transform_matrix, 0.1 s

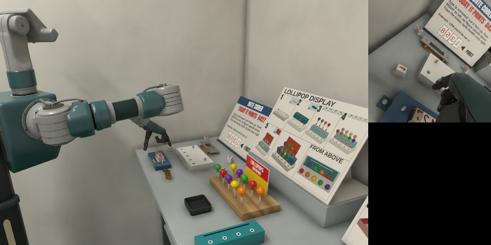R 554 -43 870, 0 0 -100, 85 -53 0, 72, tips 15 -12 123, 15 106 123, 6 44 74, -10 40 66, -21 39 60. Base. Camera -280 -936 1377, 72 62 -31, 65 -76 -4
matrix: 0.531 0.847 -0.002 0.554 0.847 -0.531 0.000 -0.043 -0.001 -0.002 -1.000 0.870; gripper: 0.072; thumb: 0.015 -0.012 0.123; index: 0.015 0.106 0.123; middle: 0.006 0.044 0.074; ring: -0.010 0.040 0.066; little: -0.021 0.039 0.060
base: 0.000 0.000 0.000

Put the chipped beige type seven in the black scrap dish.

matrix: 0.531 0.847 -0.002 0.555 0.847 -0.531 0.000 -0.044 -0.001 -0.002 -1.000 0.865; gripper: 0.056; thumb: 0.015 0.000 0.124; index: 0.015 0.091 0.125; little: -0.021 0.039 0.059
